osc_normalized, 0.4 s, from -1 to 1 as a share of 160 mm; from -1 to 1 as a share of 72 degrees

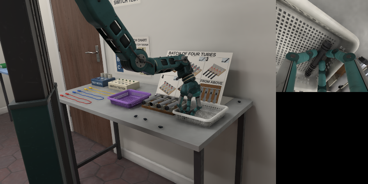R 504 156 22, -7 11 -99, -56 82 13, 25, tips 0 -23 152, 17 10 151, -17 10 151. Base. Camera 90 -818 458, 17 94 -29, 98 -20 -8

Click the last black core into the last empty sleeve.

[0.000, 0.001, 0.091, 0.000, 0.000, 0.000, 0.88, 0.000, 0.007, -0.001, -0.007, -0.005, -0.003, 0.000, 0.000, 0.000, 0.000, 0.000, 0.000]
